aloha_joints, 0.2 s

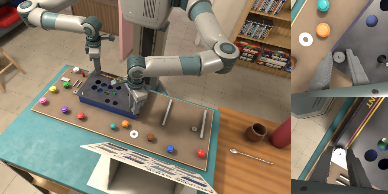R joints 75 35 -82 128 -100 97 157, 454 -119 84, 0 0 -100, 91 42 0, 31. L joints 84 33 -90 98 -95 87 -158, 620 149 84, 0 -1 -100, -69 -73 0, 31. Torso joints 714. Base. Camera 1128 320 825, -62 -15 -77, -32 94 8
[1.475, 0.573, -1.575, 1.717, -1.663, 1.517, -2.752, 0.24, 1.315, 0.605, -1.434, 2.238, -1.746, 1.687, 2.741, 0.24, 0.714, 0.000, 0.000, 0.000]

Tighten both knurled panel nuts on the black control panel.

[1.472, 0.571, -1.568, 1.720, -1.668, 1.526, -2.112, 0.29, 1.353, 0.602, -1.480, 2.241, -1.738, 1.659, 2.119, 0.29, 0.714, 0.000, 0.000, 0.000]
